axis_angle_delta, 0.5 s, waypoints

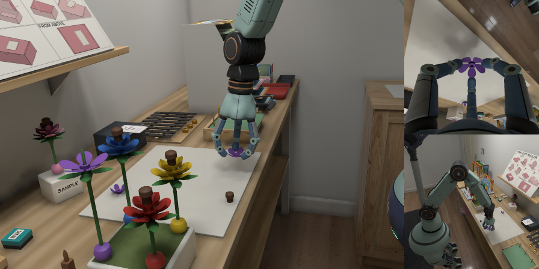R 418 -132 868, 11 8 -99, -18 98 6, 42, tips 0 -28 146, 25 15 147, -25 15 147. Base. Camera 191 677 1236, 34 -87 -36, -94 -33 -7

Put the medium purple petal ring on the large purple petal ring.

position: 3.4 13.8 11.1; rotation: -0.06 -0.07 1.00 4.8; gripper: 3.9; thumb: 0.0 0.2 -0.1; index: -0.1 -0.1 0.0; middle: 0.0 -0.1 0.0
base: 0.0 0.0 0.0
